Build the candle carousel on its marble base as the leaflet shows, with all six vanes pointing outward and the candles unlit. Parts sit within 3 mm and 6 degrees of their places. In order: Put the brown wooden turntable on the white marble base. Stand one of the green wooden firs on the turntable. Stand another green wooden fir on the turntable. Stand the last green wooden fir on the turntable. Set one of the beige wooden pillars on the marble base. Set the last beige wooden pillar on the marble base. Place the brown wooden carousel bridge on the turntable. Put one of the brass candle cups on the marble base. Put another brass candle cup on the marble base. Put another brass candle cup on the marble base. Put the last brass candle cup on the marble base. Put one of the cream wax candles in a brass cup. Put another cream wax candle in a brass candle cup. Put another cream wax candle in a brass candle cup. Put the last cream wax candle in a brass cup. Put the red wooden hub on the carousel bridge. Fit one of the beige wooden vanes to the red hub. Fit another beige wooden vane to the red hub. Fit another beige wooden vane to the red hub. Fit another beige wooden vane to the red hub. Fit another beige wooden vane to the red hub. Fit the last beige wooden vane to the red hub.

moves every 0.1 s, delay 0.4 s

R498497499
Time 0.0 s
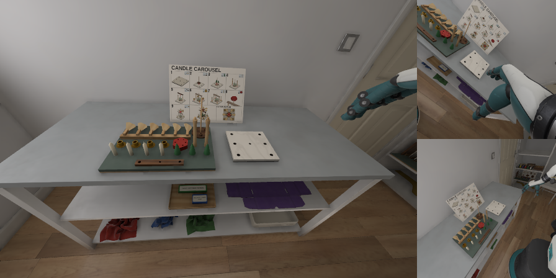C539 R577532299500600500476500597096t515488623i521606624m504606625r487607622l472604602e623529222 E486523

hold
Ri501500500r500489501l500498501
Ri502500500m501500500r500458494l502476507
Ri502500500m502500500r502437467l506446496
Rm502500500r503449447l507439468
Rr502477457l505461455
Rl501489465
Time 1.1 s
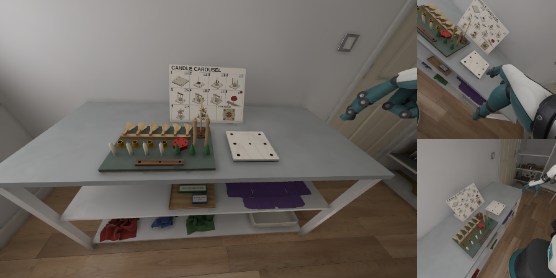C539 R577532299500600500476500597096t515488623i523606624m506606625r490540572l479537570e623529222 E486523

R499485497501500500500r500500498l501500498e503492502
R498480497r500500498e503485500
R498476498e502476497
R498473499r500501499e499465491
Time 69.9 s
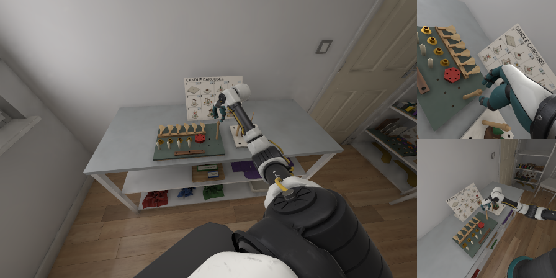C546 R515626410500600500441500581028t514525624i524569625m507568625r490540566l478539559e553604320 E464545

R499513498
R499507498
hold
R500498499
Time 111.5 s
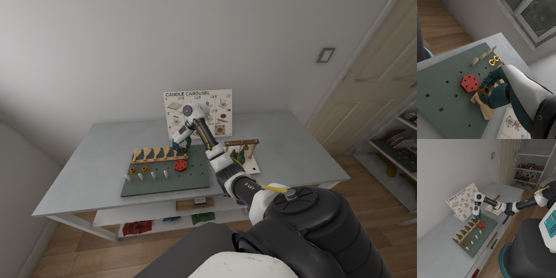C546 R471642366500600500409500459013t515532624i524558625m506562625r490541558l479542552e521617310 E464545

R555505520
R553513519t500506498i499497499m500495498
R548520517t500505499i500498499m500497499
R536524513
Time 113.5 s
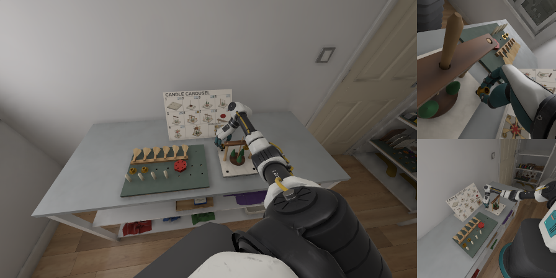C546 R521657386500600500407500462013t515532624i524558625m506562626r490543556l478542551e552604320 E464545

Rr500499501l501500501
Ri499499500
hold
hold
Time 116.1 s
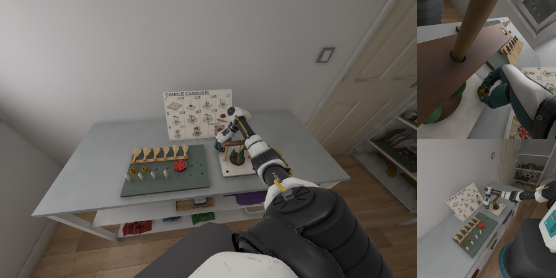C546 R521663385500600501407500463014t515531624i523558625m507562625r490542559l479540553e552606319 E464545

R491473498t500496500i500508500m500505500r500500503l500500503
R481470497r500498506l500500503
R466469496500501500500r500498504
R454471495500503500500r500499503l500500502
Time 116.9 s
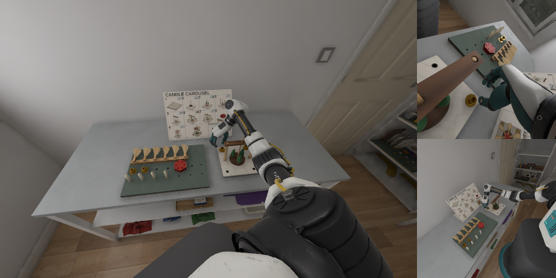C546 R515651384500600501407501463031t515524624i523569625m507570625r490541564l478540557e552606319 E464545

R441505494500508500500
R440505494500509500500l501499501
R441505494501512500500
R441506495501514501500
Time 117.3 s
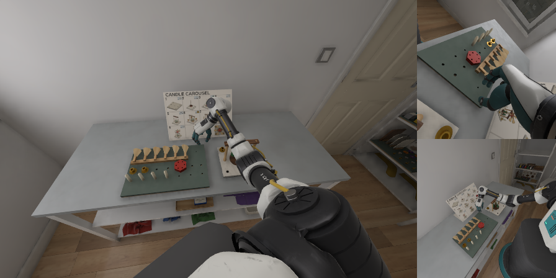C546 R489644382501600500404501472031t515524624i523569625m507570625r490540566l478540558e536610318 E464545

R444507495501514501500
R447506496500512500500
R458505496500508500500
R472503497501505500500
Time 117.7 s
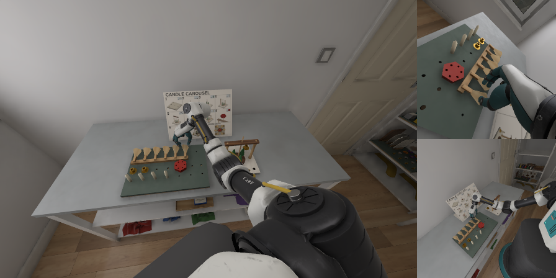C546 R466647380501600500401501483031t515524624i523569625m507570625r490540566l478539559e516612314 E464545

R487501498
R496498499
hold
hold
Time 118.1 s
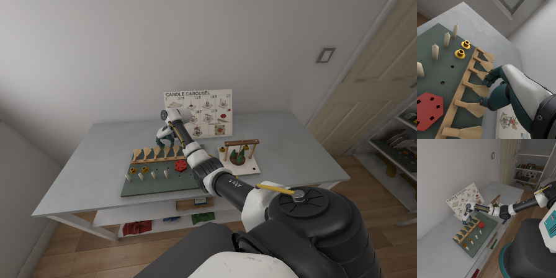C546 R441651378501600499400501503031t515524624i523569625m507570625r490540566l479539559e500608310 E464545

hold
hold
R500499499
hold
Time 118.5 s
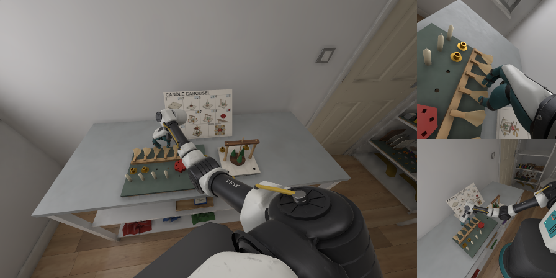C546 R438651378501600500400501505031t515524624i523569625m507570625r490540566l479539559e497607309 E464545

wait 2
B500503499
B500511498
B499523496
B499536493
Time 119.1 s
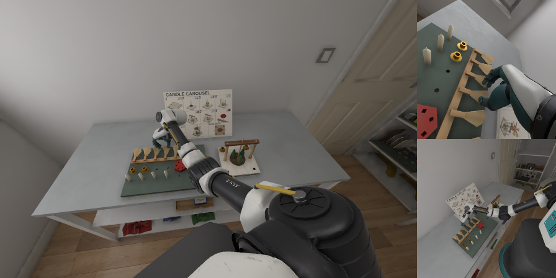C546 R438651378500600500400500505031t515524624i523569625m507570625r490540566l479539559e497607309 E464545

B499546491
B498553489
B498558488
B498560488
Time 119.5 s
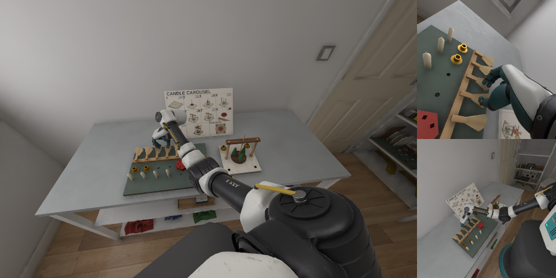C547 R437652377500600500400500505031t515524624i523569625m507570625r490540566l479539559e496607309 E464545

B498559488
B499556489
B499550490
B499541492
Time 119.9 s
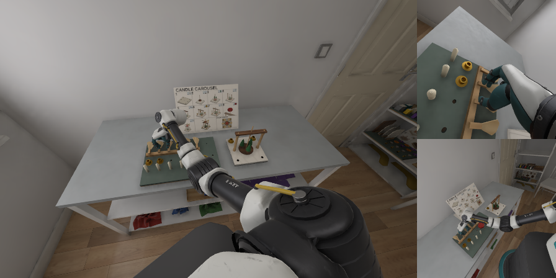C546 R437651378501600500400501505031t515524624i523569625m507570625r490540566l479539559e497608309 E464545

B499532493
B499520496
B499508498
hold
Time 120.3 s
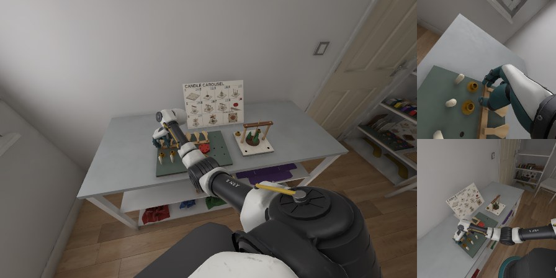C546 R438651379501600500400501505031t515524624i523569625m507570625r490540566l479539559e500607312 E464545

hold
hold
hold
hold
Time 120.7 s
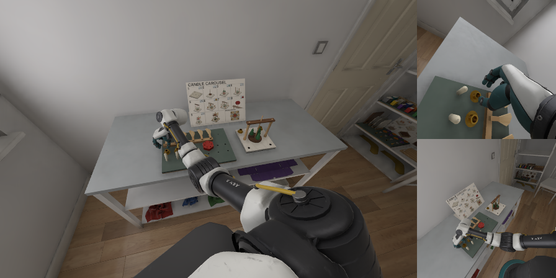C546 R439651379501600500400501505031t515524624i523569625m507570625r490540566l479539559e499607311 E464545

hold
hold
hold
R500498499
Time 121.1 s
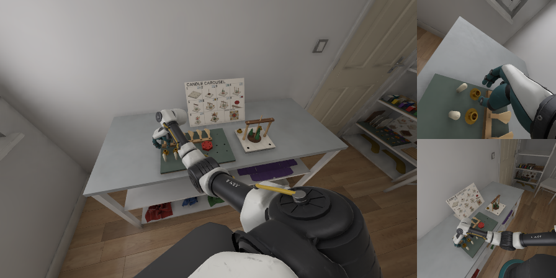C546 R438652378500600500400500505031t515524624i523569625m507570625r490540566l479539559e497607309 E464545

hold
hold
hold
R501510499
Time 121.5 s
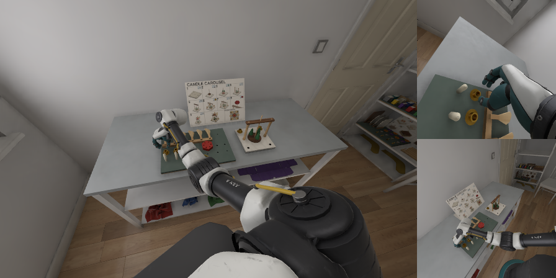C546 R438651378500600500400500505031t515524624i523569625m507570625r490540566l479539559e497607310 E464545

R502522500
R503525500
R501520500
R500511499
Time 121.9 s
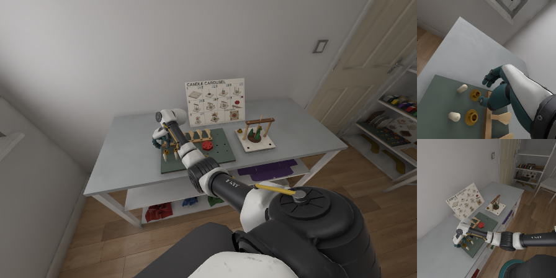C546 R438651378500600500400500505031t515524624i523569625m507570625r490540566l479539559e497607309 E464545

hold
hold
hold
hold
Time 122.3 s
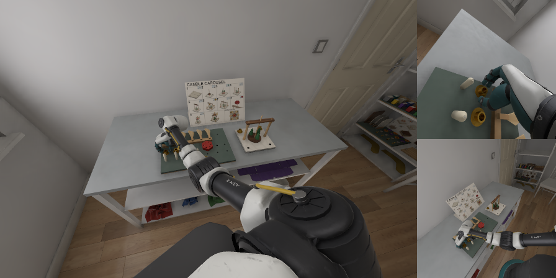C546 R438661379501600500400501505031t515524624i523569625m507570625r490540566l479539559e498607310 E464545

R500499498t500505500i500495500m500495500
R500500498
Rt500505500i500495500m500494500
Rt500505500i500495500m500494500
Rt500504500i500496500
Rt500501500i500499500m500499500
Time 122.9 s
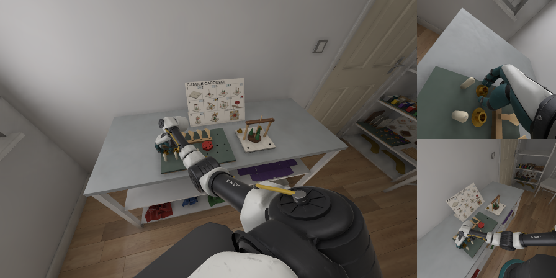C546 R438663379500600500400500505029t515525624i524568625m507569626r490540566l479539559e498607310 E464545

Rt500506498i500498499m500498498r500500499l500500499
R500497499t501511496i499495498m499495497r500500497l500500497
R500488499t501512496l501500497
R502477499500501500500i499494498m500494498r500500497
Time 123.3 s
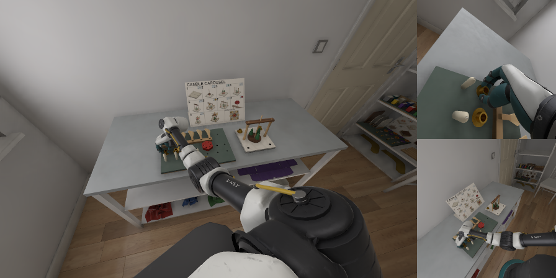C546 R438663379500600500400500505016t515530625i524562626m507561626r490540566l479539559e498607310 E464545

R511471499500504500500t501511497i499493498m500494498r500500497l501501498
R523469500500507500500l500500498
R536470502500516500500r500500497l500500498
R544472503500524500500i499494498r500500497l500500498
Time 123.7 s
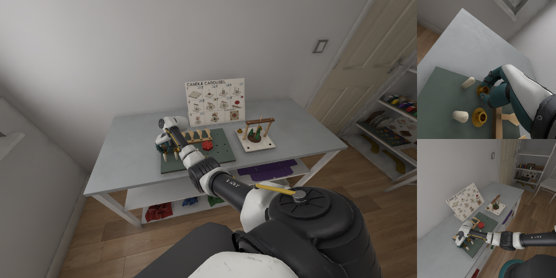C546 R438661379500600500400500505014t516533624i523561625m506561625r490540564l479539557e498608309 E464545

R552477502500529500500
R557482503500532500500t500512496r500501497l500501498
R561489503500533500500
R562496503500532500500
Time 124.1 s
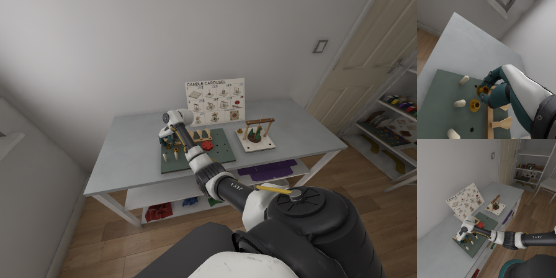C546 R445650379500600500401500514013t515532624i524561625m506560625r490540561l479540555e505614307 E464545

R562501503499531500500r500501499l500501499
R562503503499531500500
R562502504500531499500
R562501504500532499500t501512497r499501499
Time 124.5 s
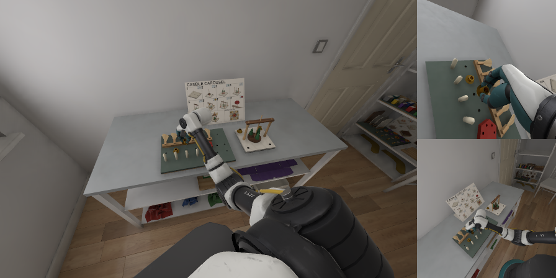C546 R472642382500600500420500560013t515533624i524561625m506560625r490541558l479540552e524623302 E464545

R562498504500533500500
R562497504500533500500
R562495504500533500500
R562494505500534500500
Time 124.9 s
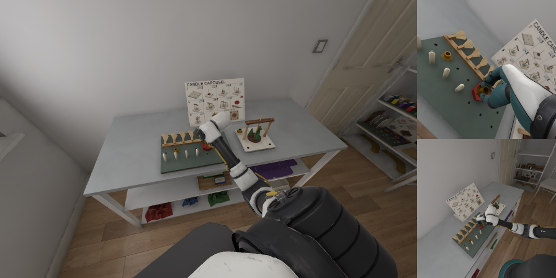C546 R499643383500600500456500590013t515533624i524561625m506560625r490542557l478541551e547625298 E464545

R562493506500534500500t501511496m500495498r500501499
R562493506500534499500
R561496507500533500500t501510497i499495498
R561501508500532500500
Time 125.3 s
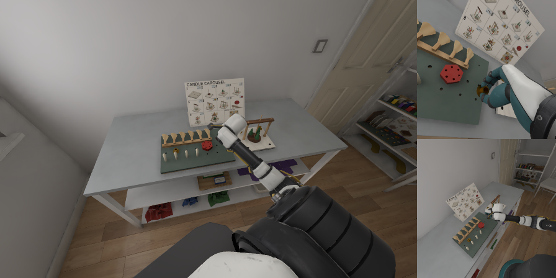C546 R526643386500600500504500600013t515533624i524561625m506560625r490542556l478541551e570616297 E464545

R561506510500529500500t501512497i499494498
R561511511500528500500
R558516511500525499500
R556520512500523499500
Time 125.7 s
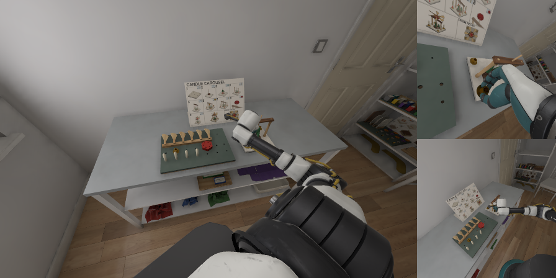C546 R553641389499600500551500586013t515532624i524561625m506560625r490543556l478541551e587600300 E464545

R549521511500516500500
R539519509500507500500
R523514505
R507509501
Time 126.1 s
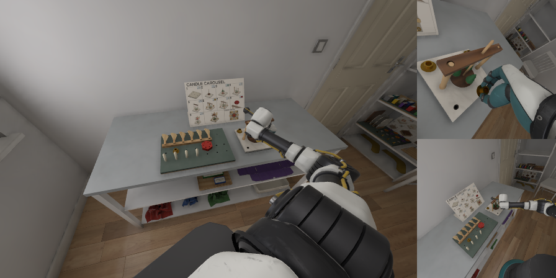C546 R580646394499600500582501558013t515532624i524561625m506561625r490543556l478541551e589594303 E464545

R499505499
R498502498
hold
Rt501511497
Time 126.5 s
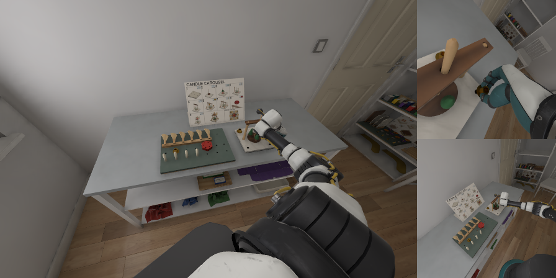C546 R596654398499600500589501545013t515533624i524561625m506561625r490543556l478541551e583599305 E464545

hold
R499498499
hold
R499498499
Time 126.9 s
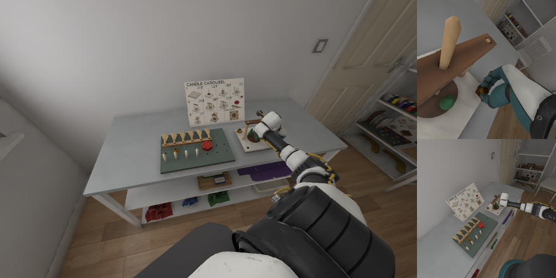C546 R597657398499600500589501545013t515533624i524561625m506561625r490543556l478541551e582600305 E464545

hold
hold
hold
hold
hold
R499497499
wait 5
R500500499
R501502500500501500500
R501504500
R501504499
R500503499
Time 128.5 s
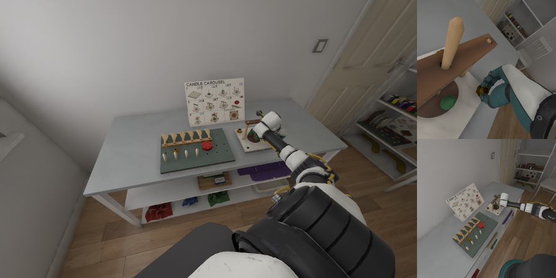C546 R597657398499600500589501545013t515532624i524561625m506561625r490543556l478541551e581600305 E464545

R500502499
R499502499
R499503498
R499504498
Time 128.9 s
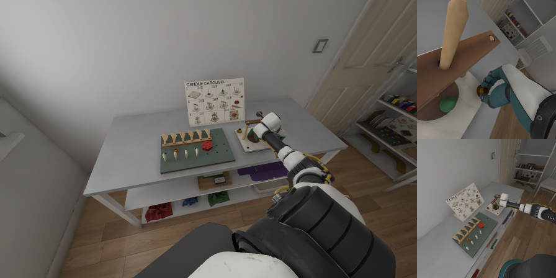C546 R598659399499600500589501545013t515532624i524561625m506561625r490543556l478541551e580602305 E464545

R500504499
R500503499
R499501499
hold
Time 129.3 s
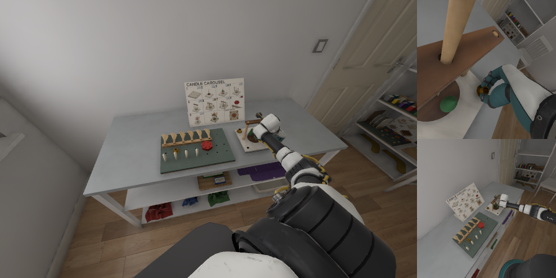C546 R598661399499600500589501545013t515532624i524561625m506561625r490543556l478541551e578603306 E464545

R500499498
hold
hold
R499498499t502508498i499496499m500497499
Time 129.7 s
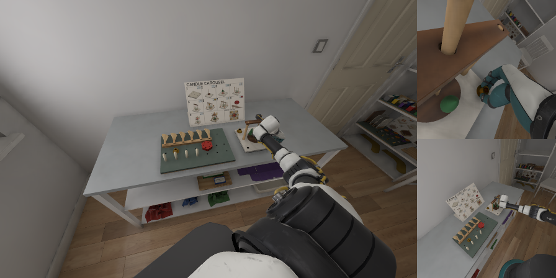C546 R598663399499600500589501545013t515532624i524561625m506560625r490543556l478541551e577604306 E464545

R499497499t501503500i500499500m500499500
Rt500499500i500501500m500501500
R500496499t499497500i500503500m500503500
R499488498t499495500i500505500m500505500
R497479498t500493500i500507500m500508500r500498504l500500503
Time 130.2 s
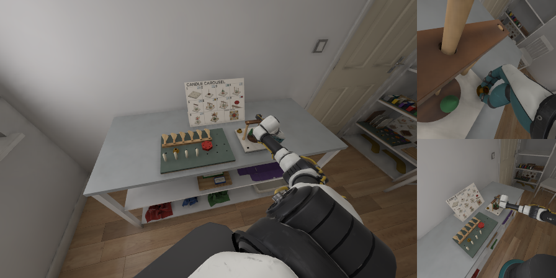C546 R598663399499600500589501545013t515532624i524561625m506561625r490543556l478541551e577604306 E464545

R489472496t500495500i500505500m500506500r500499504l500499503
R478468493500498500500m500503500r500498507l501498506
R462467490500491500500r500499504l500499503
R449470488499482500500r500500503l500500503
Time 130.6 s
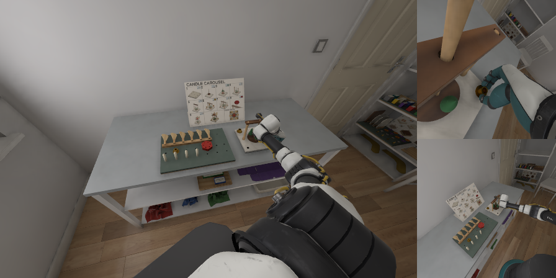C546 R597660399499600500589501545022t515528625i524565625m506565625r490543556l478541551e578603305 E464545

R441480487499474500500r500500502l500500502
R437491487499469501500r500500502
R436500487499467501500r500500502
R436505488500468500500r500500502l501500501
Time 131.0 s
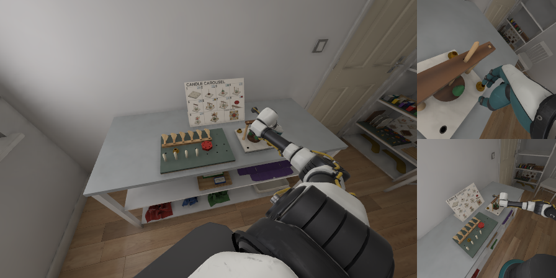C546 R588649397500600500587500550030t515524624i524569625m506569625r490541562l478540556e586597304 E464545

R436506489500469500500
R435505491500469501500r500499501
R435502492500469501500l500499501
R435500492500469500500
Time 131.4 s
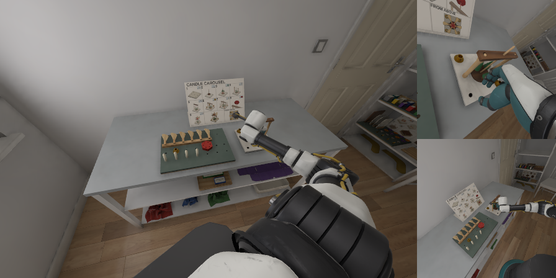C546 R559645391500600499553501585030t515524624i524569625m506569625r490541565l478540558e589596300 E464545

R436496493501469500500
R436494493500468500500
R437491494500469500500
R436489495500470501500
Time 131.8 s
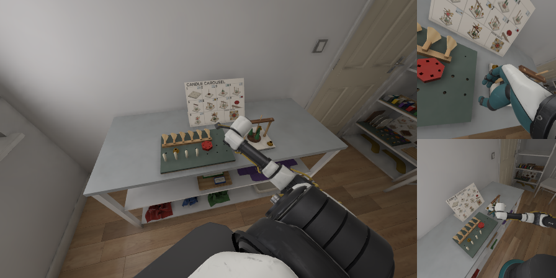C546 R532647387500600499510501600030t515524624i524569625m506569625r490540566l479539559e575613296 E464545

R436488496500470501500
R437489496500469500500
R437495496500468500500
R438503497501467500500
